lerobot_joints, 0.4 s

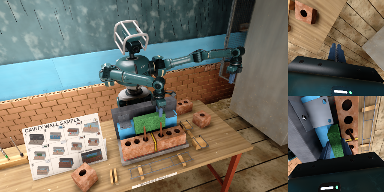R joints 113 -3 -113 63 -56 83 -33, 498 48 975, -5 0 -100, 100 1 -5, 33. L joints 127 70 -114 55 93 -106 3, 419 621 1045, -1 0 -100, -36 93 0, 5. Torso joints 326. Base. Camera 1222 -205 1555, -84 19 -51, 27 96 -7
{"right_j1.pos": 113.5, "right_j2.pos": -2.8, "right_j3.pos": -112.9, "right_j4.pos": 62.5, "right_j5.pos": -55.5, "right_j6.pos": 83.0, "right_j7.pos": -32.6, "right_grip.pos": 30, "left_j1.pos": 127.4, "left_j2.pos": 70.2, "left_j3.pos": -114.4, "left_j4.pos": 54.6, "left_j5.pos": 93.3, "left_j6.pos": -106.3, "left_j7.pos": 3.3, "left_grip.pos": 4, "t1.pos": 326.5, "forward.pos": 0.0, "left.pos": 0.0, "turn_left.pos": 0.0}

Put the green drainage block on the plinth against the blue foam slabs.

{"right_j1.pos": 112.0, "right_j2.pos": -3.7, "right_j3.pos": -113.4, "right_j4.pos": 61.1, "right_j5.pos": -55.9, "right_j6.pos": 83.0, "right_j7.pos": -33.1, "right_grip.pos": 1, "left_j1.pos": 127.3, "left_j2.pos": 70.1, "left_j3.pos": -114.4, "left_j4.pos": 54.5, "left_j5.pos": 93.4, "left_j6.pos": -106.3, "left_j7.pos": 3.2, "left_grip.pos": 7, "t1.pos": 326.5, "forward.pos": 0.0, "left.pos": 0.0, "turn_left.pos": 0.0}
